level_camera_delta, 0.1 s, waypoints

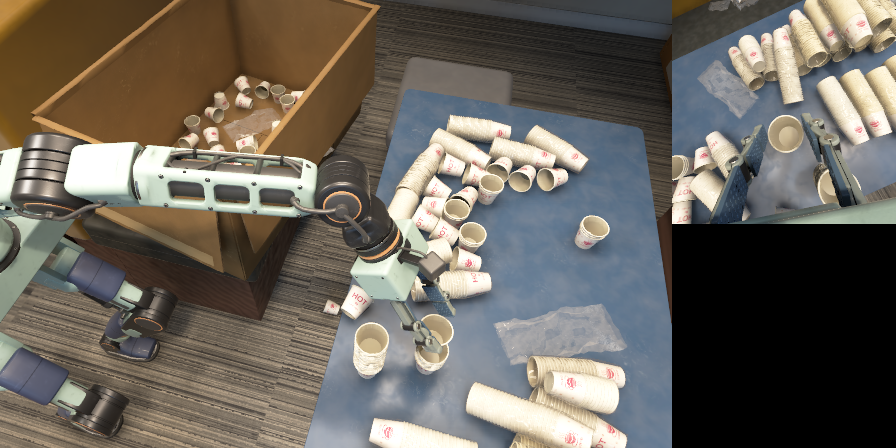R 150 672 291, 51 82 -25, -43 0 -90, 52. Camera 1603, 0 82 58, 100 0 0

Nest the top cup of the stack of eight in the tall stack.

R473454498500500500499
